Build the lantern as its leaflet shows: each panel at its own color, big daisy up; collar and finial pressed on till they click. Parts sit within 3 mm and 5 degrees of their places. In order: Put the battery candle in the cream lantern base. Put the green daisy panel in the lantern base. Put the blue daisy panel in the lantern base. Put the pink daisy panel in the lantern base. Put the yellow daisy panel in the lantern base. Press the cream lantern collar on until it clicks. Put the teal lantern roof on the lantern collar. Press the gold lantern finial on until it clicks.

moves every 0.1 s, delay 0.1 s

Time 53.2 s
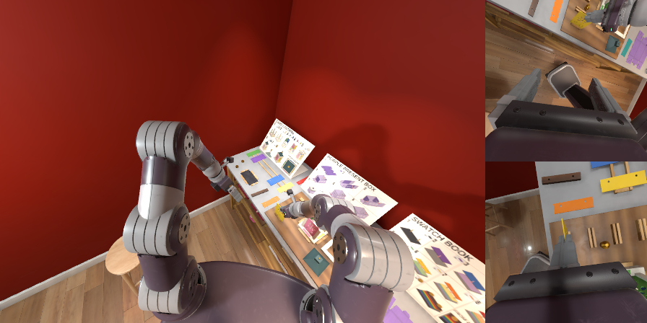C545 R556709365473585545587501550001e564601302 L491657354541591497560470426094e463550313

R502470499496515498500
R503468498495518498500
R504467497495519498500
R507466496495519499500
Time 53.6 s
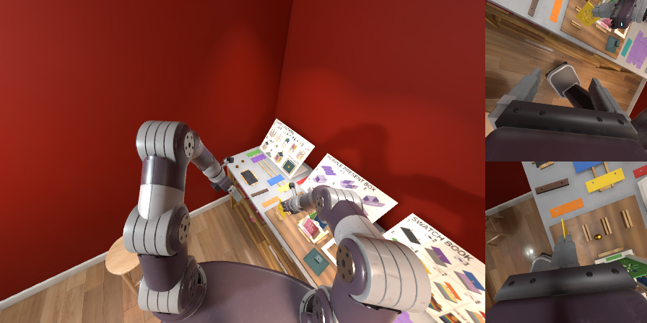C545 R558697365487588545596500528001e561587301 L491657354541591497560470426094e463550313

R510467494495520499500
R515469491496520499500
R518471489497520500500
R522475486498520500500
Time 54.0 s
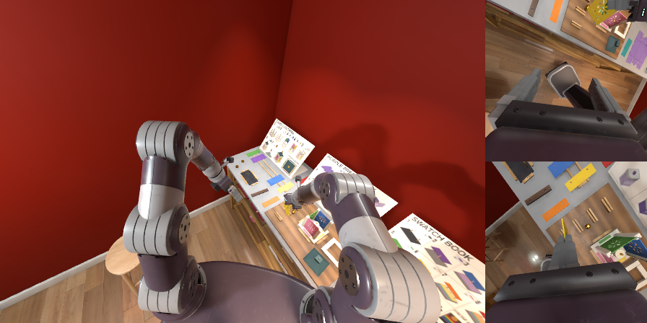C545 R562685362498591542600500504001e559576301 L491657354541591497560470426094e463550313

R526479485499520500500
R529483483500520500500
R530486482500520500500
R531490481500520499500
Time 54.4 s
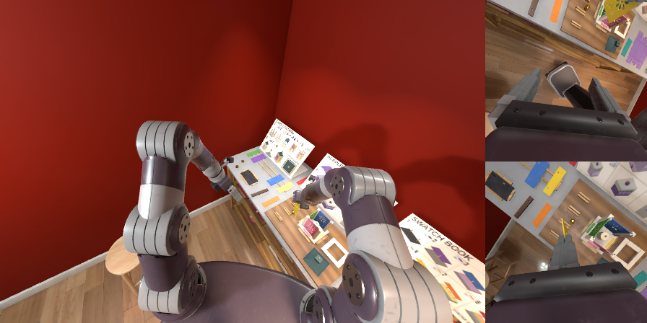C545 R575677356511591540596501473001e562565296 L491657354541591497560470426094e463550313

R532492481501520499500
R533493480502520499500
R533493480502520498500
R532493480503520498500
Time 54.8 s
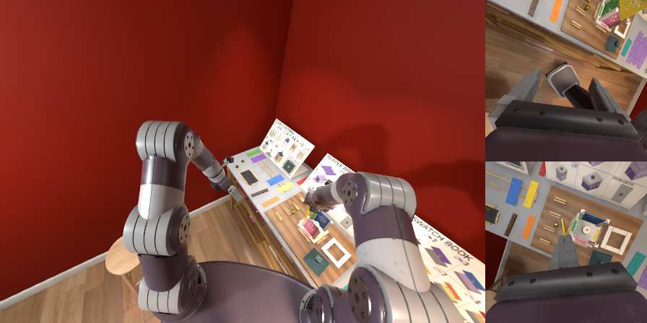C545 R588674348523590538585501447001e564564289 L491657354541591497560470426094e463550313

R531493480503520497500
R532493480503520497500
R531495481502520497500
R528502483502520496500
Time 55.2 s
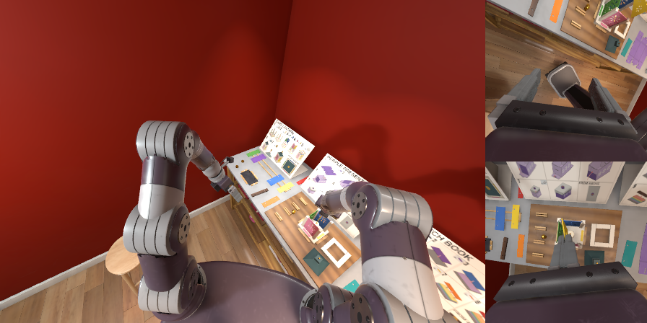C545 R601672341536587533567501426001e566565283 L491657354541591497560470426094e463550313

R522510485502518496500
R513514491502513497500
R505514495501508498500
R501510498e501509506
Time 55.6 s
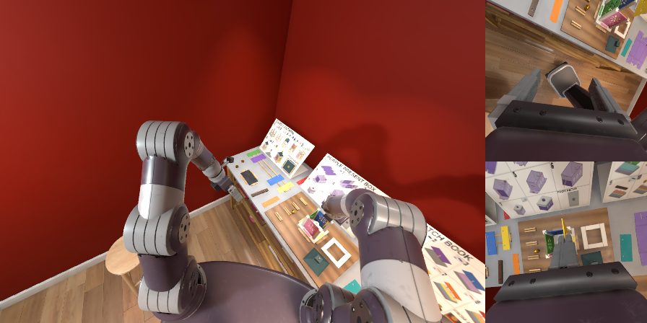C545 R607676337544585528552500415001e566571282 L491657354541591497560470426094e463550313

R500504499e502501506 Le500501499
hold
hold
hold
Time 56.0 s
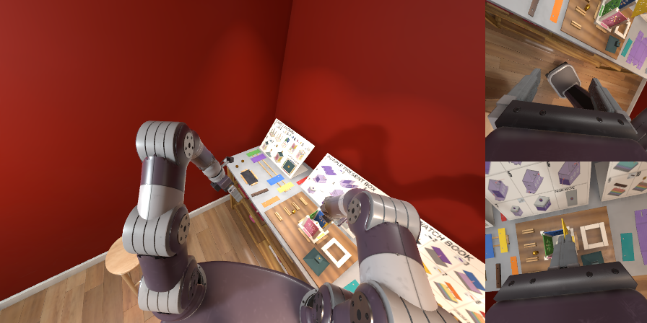C545 R607678337546585527551500414001e566572284 L491657354541591497560471426094e463550313

hold
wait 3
R499500498
R499501498
R500502499
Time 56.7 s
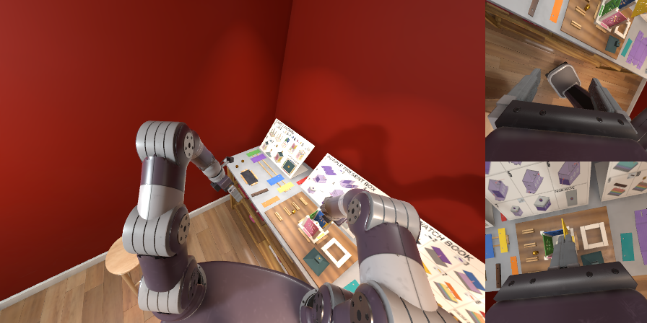C545 R607678337546585527551500414001e566572284 L491657354541591497560470426094e463550313

R500503499
R500503499
R500504499
R499504498
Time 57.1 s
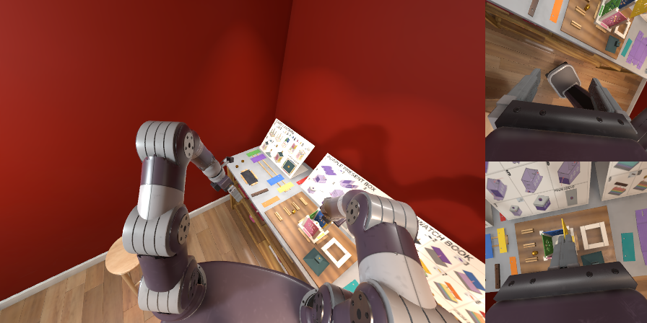C545 R607680337546585527551500414001e567574285 L491657354541591497560470426094e463550313

R499504498
R500502499
R500501499
hold
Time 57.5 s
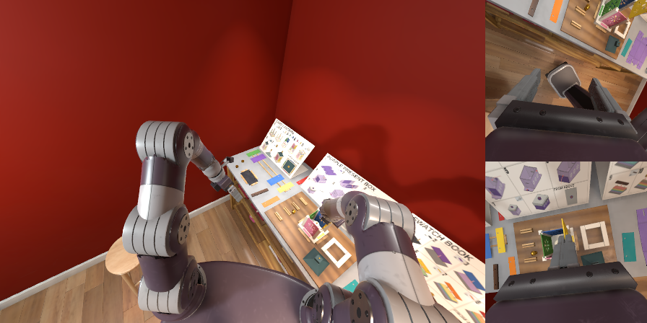C545 R607681337546585527551500414001e567575285 L491657354541591497560470426094e463550313

hold
R499506499e502503506
R499514499e503507511
R500522499e504516512 Le500499501
R500527499e504520512
